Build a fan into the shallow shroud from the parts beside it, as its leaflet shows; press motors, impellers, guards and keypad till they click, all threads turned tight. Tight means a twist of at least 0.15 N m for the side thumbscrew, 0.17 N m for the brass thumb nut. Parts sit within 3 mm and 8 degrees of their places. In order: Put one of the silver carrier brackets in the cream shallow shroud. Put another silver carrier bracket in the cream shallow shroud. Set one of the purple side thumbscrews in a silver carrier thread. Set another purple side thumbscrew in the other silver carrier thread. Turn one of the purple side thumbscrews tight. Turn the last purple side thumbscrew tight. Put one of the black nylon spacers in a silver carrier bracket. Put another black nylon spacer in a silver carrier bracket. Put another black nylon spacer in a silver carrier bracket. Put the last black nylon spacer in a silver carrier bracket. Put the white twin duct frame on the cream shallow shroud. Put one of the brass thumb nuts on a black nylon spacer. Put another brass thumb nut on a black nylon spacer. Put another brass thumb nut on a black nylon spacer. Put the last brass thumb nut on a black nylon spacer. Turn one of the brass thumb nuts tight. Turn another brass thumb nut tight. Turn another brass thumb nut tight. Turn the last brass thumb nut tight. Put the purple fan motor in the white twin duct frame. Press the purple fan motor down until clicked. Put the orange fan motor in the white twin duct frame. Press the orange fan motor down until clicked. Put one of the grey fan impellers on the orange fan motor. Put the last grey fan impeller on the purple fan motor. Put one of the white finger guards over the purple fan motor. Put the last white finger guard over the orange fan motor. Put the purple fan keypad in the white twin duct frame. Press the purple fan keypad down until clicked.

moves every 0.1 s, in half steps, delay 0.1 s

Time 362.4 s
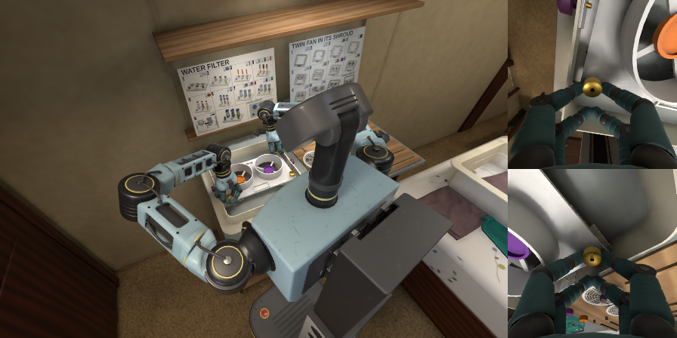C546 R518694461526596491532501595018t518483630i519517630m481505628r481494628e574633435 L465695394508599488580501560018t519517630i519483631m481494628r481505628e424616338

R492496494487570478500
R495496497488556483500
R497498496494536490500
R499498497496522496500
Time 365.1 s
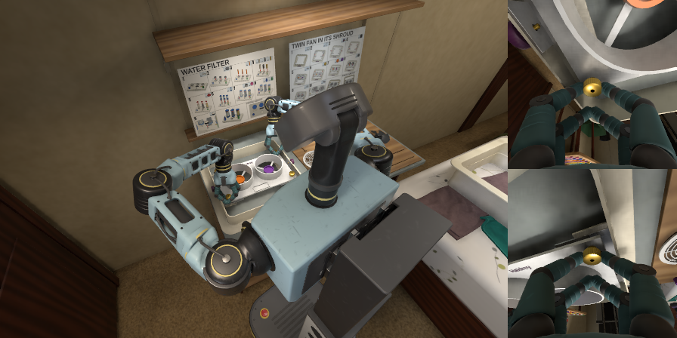C546 R514693459500589455600500499017t518483630i519517630m481505628r481495628e573637435 L462694394500595470600500501017t519516630i519484631m481494628r481504627e428619345

Li501542469
Li501542469
Li501542469
Li502542469
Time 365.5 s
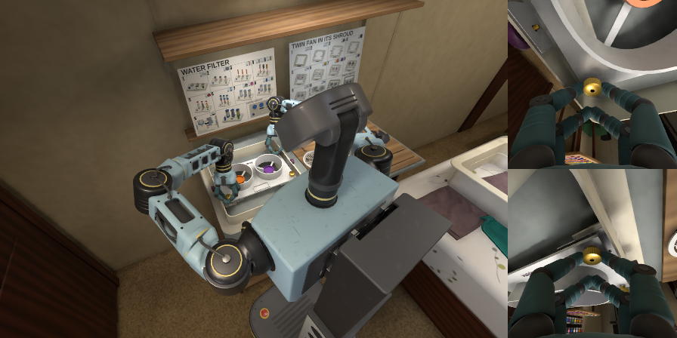C546 R514693459495590456599500489017t518483630i519517630m481505628r481495628e576637435 L462694394500595470600500501017t519516630i519484631m481494628r481504627e429619345

Li502542469
Li502542469
Li502542469
L499496497i502542468
Li502542468
Li502542468
Li502542468
Li502542468
Li502542468
R498498499501514498500 Li502542468
R498498499504532497500 Li502542468
R498498499505538498500 Li502542468
R498496499504530500500 Li502542468
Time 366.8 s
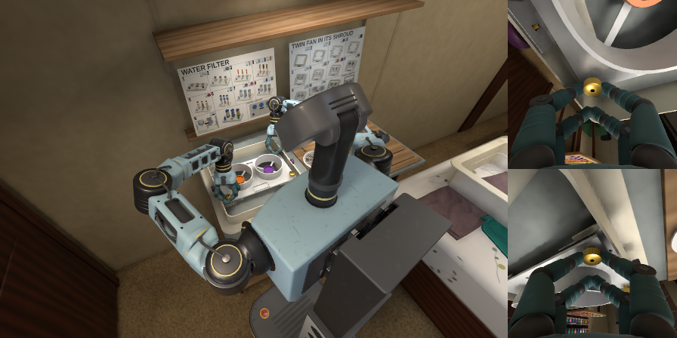C546 R513693459492590457598499480017t518483630i519516630m481505628r481495628e577637435 L462694394500595470600500501017t519516630i519484631m481494628r481504627e428619345

Li502543468
Li502543468
Li502542468
Li502542468
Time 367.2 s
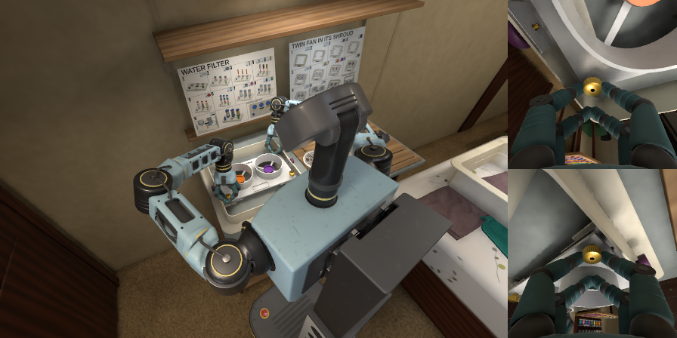C546 R513693459488590459596500471016t519484630i519516630m481505628r481495628e580637434 L462694394500595470600500500017t519517630i519484631m481494628r481504627e429619345

R500498496500500500500 L499498497500500500500i502542468
Li502542468
Li503542468
L500498496i503542468
Li503542468
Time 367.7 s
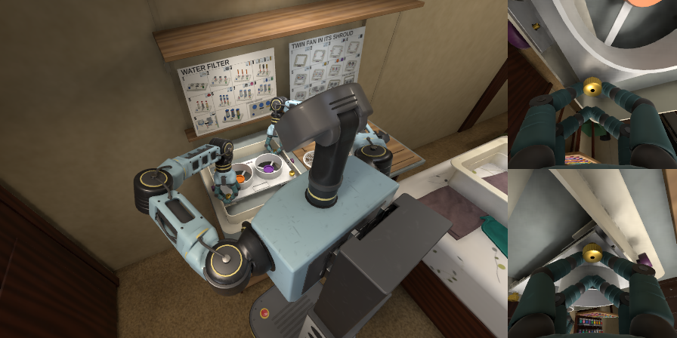C546 R513693458488590459596500471014t519485630i519515630m481505628r481495628e580638434 L462694394500595470600500501016t519517630i519484631m481494628r481504627e429620345

R499498497500500500500 L499498497500500500500i503542468
Rm500467473r500533473 Lt499472486m500531475r500470475
Rm500468473r500532473 Lm500530475r500471475
R502498496i500460471
Rt500521490i500467481m500476481r500524481 Lt499479490i500535478m500522483r500478483
R504498500501502498500t500507497i500488495m500493495r500506495 L500498496500506500500t500492498i500513495m500506496r500495496
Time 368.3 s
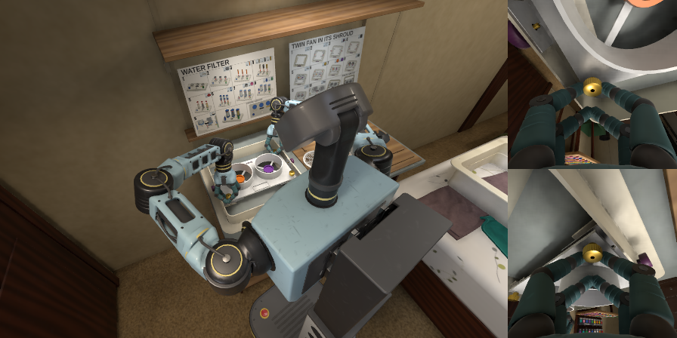C546 R512693459487590459596500471014t519485630i519515630m481505628r481495628e580638434 L462694394501595470600500502017t519517630i519484631m481494627r481504627e429620345

R505496503502504496500t500499500i500501500m500505500r500495500 L499496493500510500500t500501500i500499500m500495500r500505500
Rt500497500i500503500m500508501r500492501 L499496493500506500500t500503500i500497500m500493501r500508501
R505498503503500499500t500496500i500505500m500509501r500491501 Lt500504500i500496500m500492501r500508501
Rt500495500i500506500m500514502r500487502 Lm500495501r500505501
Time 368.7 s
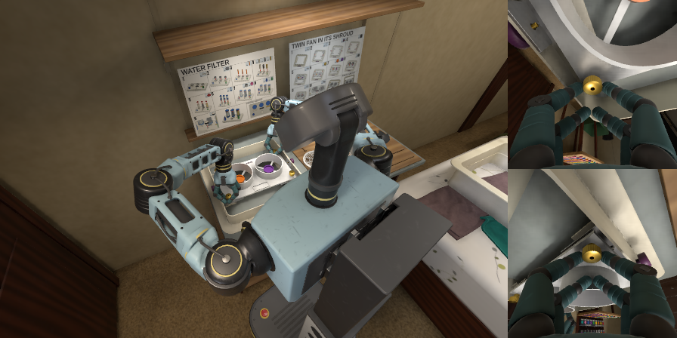C546 R513693459488591459595499470021t519481630i519518631m481510628r481490628e580637434 L462694394500595470600500499023t520520630i519481631m481489628r481509627e429619345

R503496499500500500500t500495500i500504500m500511502r500489502 L501496498500502500500i500499500m500498500r500501500
R501476498t500496501i500501501m500508502r500492502 L501476498t499499500i500499500m500494502r500507502
R498452495502496501500t500499500i500501500m500505501r500494501 L499454497502496501500t499501500i500498500m500492502r500510502
R496436489505484507500t500501501 L491440495504482504500m500492502r500510502
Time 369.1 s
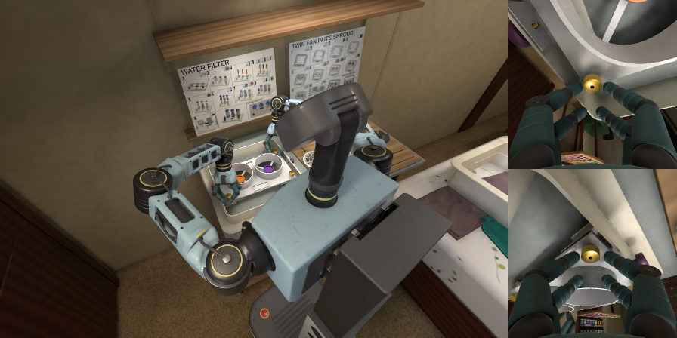C546 R513691460488591459595499470031t519475631i519522631m481522630r481478630e580637434 L462692394499595470600500498026t519521631i519479631m481484629r481515629e429619345

R491434482512468513500i500501500 L479442494509466509500m500494502r500507502
R486444475519448521500 L465450494513444513500i500499500
R480454469525432526500r500500501 L454462494516424517500
R480466465528420528500 L447472493519408516500
